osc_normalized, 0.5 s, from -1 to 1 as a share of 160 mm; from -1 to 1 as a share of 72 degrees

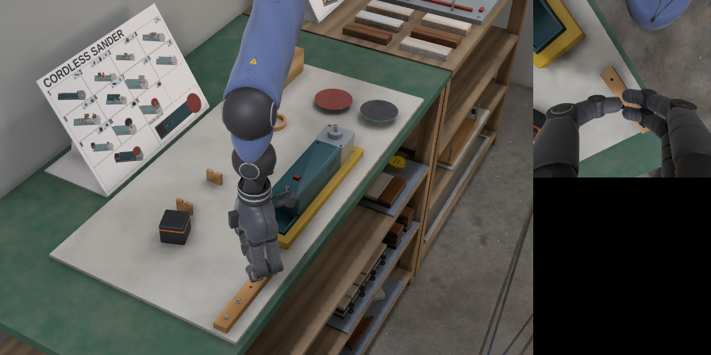R 667 135 74, 0 0 -100, -56 83 0, 0, tips 0 -12 159, 15 9 160, -15 11 161. Base. Camera 438 1167 1158, 15 -76 -63, -98 -19 0

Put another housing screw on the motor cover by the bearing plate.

[-0.096, -0.612, 0.287, -0.041, 0.061, -0.003, 1.00, 0.000, 0.000, 0.000, 0.000, 0.000, 0.000, 0.000, 0.000, 0.000, 0.000, 0.000, 0.000]
